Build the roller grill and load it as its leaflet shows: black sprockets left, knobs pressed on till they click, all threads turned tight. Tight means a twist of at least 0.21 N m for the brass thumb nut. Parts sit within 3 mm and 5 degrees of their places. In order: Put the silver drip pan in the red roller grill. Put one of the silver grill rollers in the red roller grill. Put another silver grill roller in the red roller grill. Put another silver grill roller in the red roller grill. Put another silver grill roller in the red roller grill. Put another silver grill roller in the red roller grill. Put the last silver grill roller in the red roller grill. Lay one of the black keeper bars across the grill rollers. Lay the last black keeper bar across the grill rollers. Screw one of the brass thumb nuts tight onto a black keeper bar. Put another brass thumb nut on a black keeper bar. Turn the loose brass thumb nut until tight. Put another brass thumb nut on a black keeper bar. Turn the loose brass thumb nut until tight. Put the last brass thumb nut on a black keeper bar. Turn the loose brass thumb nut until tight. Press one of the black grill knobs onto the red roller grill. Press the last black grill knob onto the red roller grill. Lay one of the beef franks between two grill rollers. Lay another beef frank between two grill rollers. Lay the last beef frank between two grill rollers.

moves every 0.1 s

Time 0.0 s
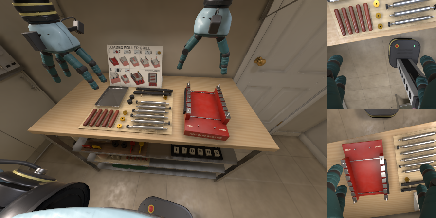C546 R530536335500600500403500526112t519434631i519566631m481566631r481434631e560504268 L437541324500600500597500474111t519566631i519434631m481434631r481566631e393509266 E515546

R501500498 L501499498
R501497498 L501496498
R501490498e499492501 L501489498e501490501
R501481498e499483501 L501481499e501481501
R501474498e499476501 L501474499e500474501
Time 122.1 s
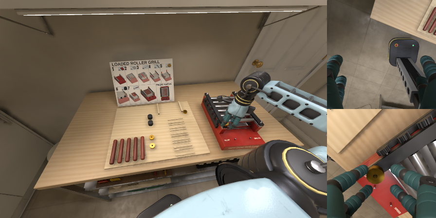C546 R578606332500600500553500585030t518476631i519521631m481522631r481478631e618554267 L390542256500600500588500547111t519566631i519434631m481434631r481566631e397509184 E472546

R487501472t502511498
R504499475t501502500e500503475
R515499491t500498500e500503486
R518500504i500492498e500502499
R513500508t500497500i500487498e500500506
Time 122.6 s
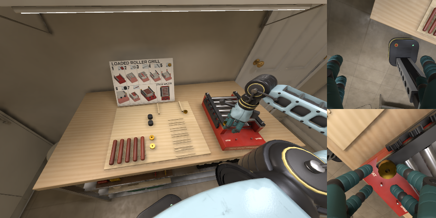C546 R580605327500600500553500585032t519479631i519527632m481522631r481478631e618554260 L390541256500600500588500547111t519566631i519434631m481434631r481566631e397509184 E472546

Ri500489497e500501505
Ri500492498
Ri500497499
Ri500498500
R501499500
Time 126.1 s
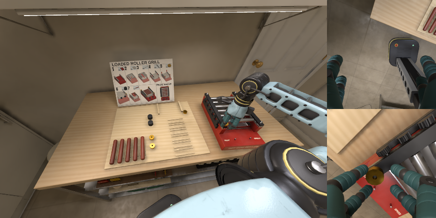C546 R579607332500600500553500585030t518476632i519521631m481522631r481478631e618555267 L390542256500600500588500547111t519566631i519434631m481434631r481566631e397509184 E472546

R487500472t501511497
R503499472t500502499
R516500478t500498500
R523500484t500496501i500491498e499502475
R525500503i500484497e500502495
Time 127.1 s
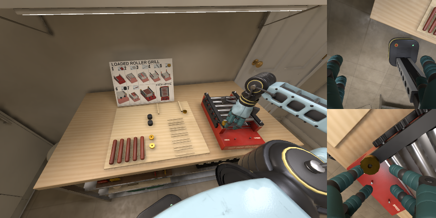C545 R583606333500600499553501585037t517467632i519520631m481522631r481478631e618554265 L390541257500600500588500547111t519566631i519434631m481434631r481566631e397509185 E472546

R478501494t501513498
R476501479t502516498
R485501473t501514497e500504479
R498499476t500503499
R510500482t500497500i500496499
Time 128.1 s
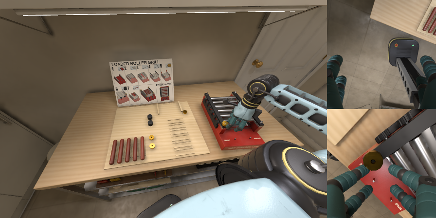C546 R585607331500600499553501585029t518472632i519517630m481522631r481478631e618554262 L390542256500600500588500547111t519566631i519434631m481434631r481566631e397509184 E472546

R490500516t500503500i500503501
R484501510t501509499i500505501
R478501495t501513498i500504501e500504502
R475500479t502515497
R484500473t501514497
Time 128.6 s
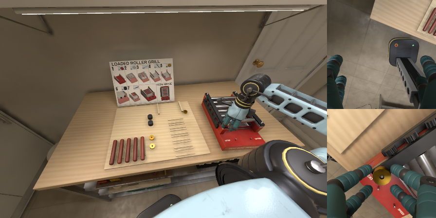C546 R578607328500600500553500585026t519480630i519523631m481522631r481478631e618554264 L390542256500600500588500547111t519566631i519434631m481434631r481566631e397509183 E472546

R498499478t500502499
R510500493t500497501
R515500505i500489498
R513500508t500497501i500486498
R507500506i500487498
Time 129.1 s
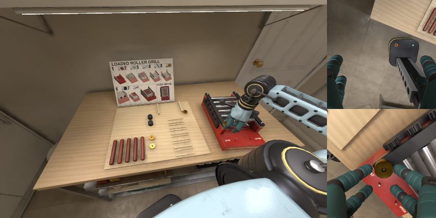C546 R581607328500600500554500584028t519479631i519523631m481522631r481478631e618554261 L390541256500600500588500547111t519566631i519434631m481434631r481566631e397509184 E472546

hold
Ri500494499
Ri500496499
Ri500498500m500495500r500504500
Ri500500501
R499499499i500501500r500504500
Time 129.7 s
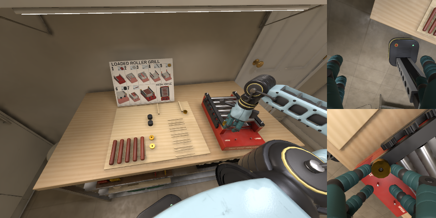C546 R581607328500600500554500584026t519478631i519520631m481519631r481480631e618554262 L390541256500600500588500547111t519566631i519434631m481434631r481566631e397509184 E472546

Rm500496500r500504500
Rm500497500r500504500
Rt500505499i500490498m500493498r500507498
Rt500515495i500476491m500480491r500520491
Rt500523490i500465482m500470482r500530483
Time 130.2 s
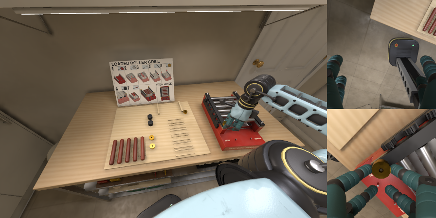C546 R581607328500600500554500584023t519480631i519519631m481510629r481489629e618554262 L390541256500600500588500547111t519566631i519434631m481434631r481566631e397509184 E472546

R499500499500501500500t500524489i500463479m500472482r500528483
R498499498500507500500t500525489i500463479m500477485
R497499497500513500500t500524489m500478486r500522486e500503499
R497499497500518500500t500523490i500464480r500521487
R497499497500520500500t500522490i500465480m500479487
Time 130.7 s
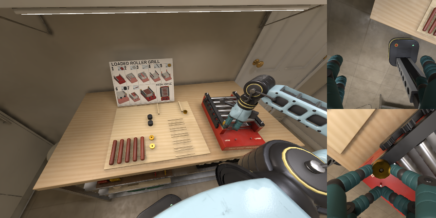C546 R580607328500600500564500577021t519482630i519518631m481505627r481495627e618555261 L390541256500600500588500547111t519566631i519434631m481434631r481566631e397509184 E472546

R497499496500520500500
R497499496500520500500t500521491i500466481m500480487r500520488
R497499496500520500500i500466482m500480488
R497499497500521500500t500520492i500467482r500519489e500503500
R497499497500521500500m500481488
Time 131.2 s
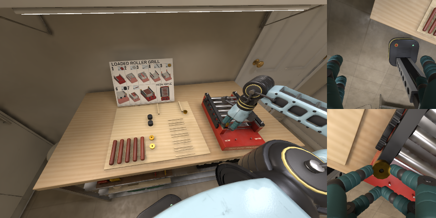C546 R579607327501600500584500555020t518482630i519518631m481505627r481494627e618554261 L390542256500600500588500547111t519566631i519434631m481434631r481566631e397509184 E472546

R497499497500519500500
R498499497500514500500t501519492i500468483m500482489r500518489
hold
Rt501518493i500469484m500483490r500517490
hold
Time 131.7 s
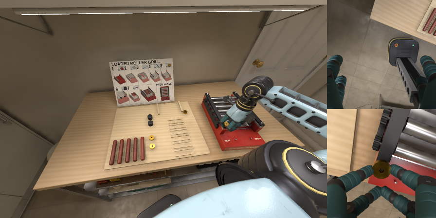C546 R579607326501600500592499539020t518482630i519518631m481505627r481494627e618555261 L390542256500600500588500547111t519566631i519434631m481434631r481566631e397509183 E472546

Rt501517493i499469484
R499499499500501501500i499469484
R498499499500507500500
R497499498500515500500
R496499498500520500500i499470484
R496499498500521500500i499470484
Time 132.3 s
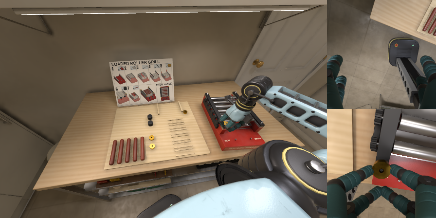C546 R578607326500600500597500524020t518482630i519518631m481505627r481494627e618554262 L390542256500600500588500547111t519566631i519434631m481434631r481566631e397509184 E472546

R497499498500515500500i499469484
Ri499469484
Ri498469484
Ri498469484
Ri498469484
Rt501513495i499476489m500487493r500513493
R499499499501500500500t500504499i499491497m500496498r500504498
Rt500499500i500501500m500501500r500499500
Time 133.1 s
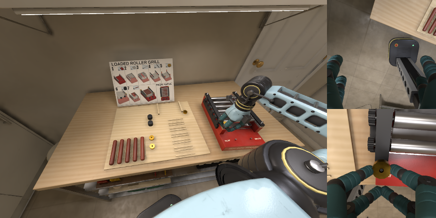C546 R577607326500600500599500514021t518482630i519519631m481505627r481494627e618554262 L390542256500600500588500547111t519566631i519434631m481434631r481566631e397509183 E472546

R500499499500499500500t500497500i500503500m500503500r500497500
R500500498500498500500t500495500i500504500m500505500r500495500
Rt501490500i500507499m500515502r500486502
R500498499t501493501i500507500m500516503r500485503e500505499
R500488499500501500500t501497501i500504500m500514503r500487503
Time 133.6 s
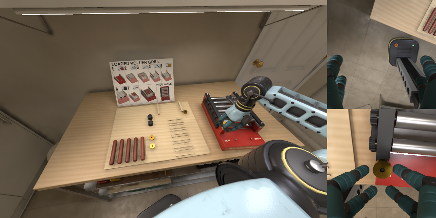C546 R577607326501600500599499516037t518473630i519526631m481517629r481483629e618554262 L390542256500600500588500547111t519566631i519434631m481434631r481566631e397509184 E472546

R497477500499502500500i500501500m500509502r500491502
R483474503499500499500
R465478507499498500500
R444490506500495500500m500502500
R431501503500493500500
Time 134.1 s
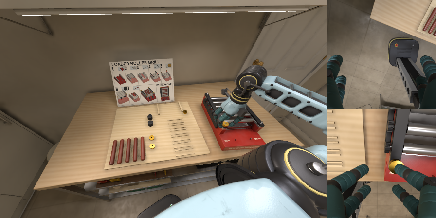C546 R567599328501600499598499517038t519473631i519527631m481526631r481474631e617554272 L390542256500600500588500547111t519566631i519434631m481434631r481566631e397509184 E472546

R423510498500492500500
R421514495500492501500
R421517491500492501500
R422518489500492502500
R423519488500492502500
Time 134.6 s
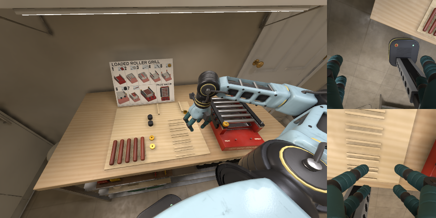C546 R534604327502600499596498529038t519473631i519527631m481527631r481474631e606552302 L390542256500600500588500547111t519566631i519434631m481434631r481566631e397509183 E472546

R423520486500491502500e441503561
R423520484501491502500e434502555
R425521481501491502500
R428520477501492502500
R435519472500492502500
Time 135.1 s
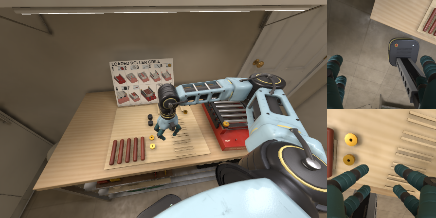C546 R502613320502600500591499541038t519473631i519527631m481527631r481474631e577553325 L390542256500600500588500547111t519566631i519434631m481434631r481566631e397509183 E472546

R451515470500494501500
R469511471500496501500
R486506480501498502500
hold
hold
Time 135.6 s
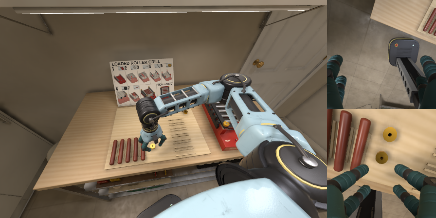C546 R488617310501600500589499546038t519473631i519527631m481527631r481474631e561556330 L390542256500600500588500547111t519566631i519434631m481434631r481566631e398509183 E472546

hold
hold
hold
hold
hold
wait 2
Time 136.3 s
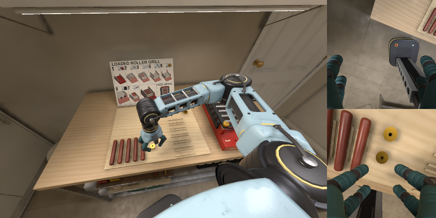C546 R488617310500600500589500546038t519473631i519527631m481527631r481474631e562556330 L390542256500600500588500547111t519566631i519434631m481434631r481566631e397509183 E472546

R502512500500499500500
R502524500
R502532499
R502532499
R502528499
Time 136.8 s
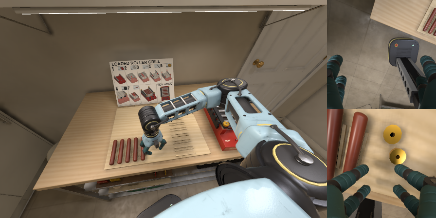C546 R488628310501600500588499547038t519473631i519527631m481527631r481474631e561560330 L390542256500600500588500547111t519566631i519434631m481434631r481566631e397509183 E472546

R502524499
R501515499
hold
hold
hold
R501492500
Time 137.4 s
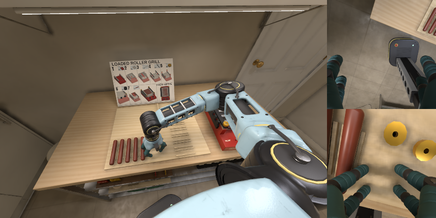C546 R488633310500600500588500547038t519474631i519527631m481527631r481474631e561563330 L390542256500600500588500547111t519566631i519434631m481434631r481566631e397509183 E472546

R501484500
R501474500
R501470499e502484502
R500471499
R501475499
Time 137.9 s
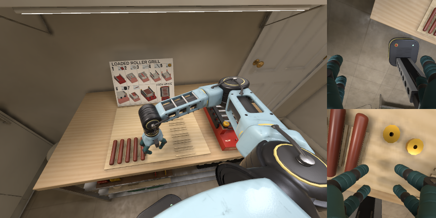C546 R488623310500600500588500547038t519473631i519527631m481527631r481474631e562558330 L390541256500600500588500547111t519566631i519434631m481434631r481566631e398509183 E472546

R501484499
R501492500
hold
hold
R501500499
